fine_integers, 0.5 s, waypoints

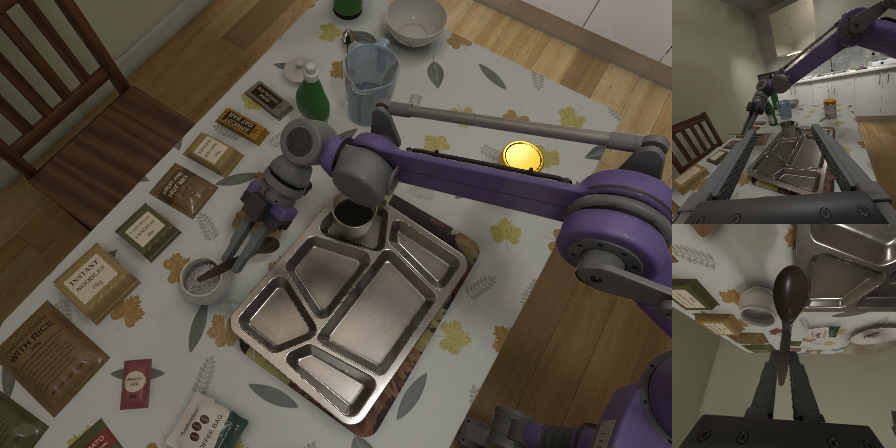R 714 -133 159, 32 71 -63, -90 43 2, 15. L 471 123 285, 18 -98 -7, -98 -17 -11, 80. Camera 468 64 904, 13 -39 -91, -94 -34 1
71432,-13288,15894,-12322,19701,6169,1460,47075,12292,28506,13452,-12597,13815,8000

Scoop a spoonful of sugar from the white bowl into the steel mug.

79043,-9906,15993,-8096,20103,4681,96,47075,12303,28511,13473,-12578,13777,8000
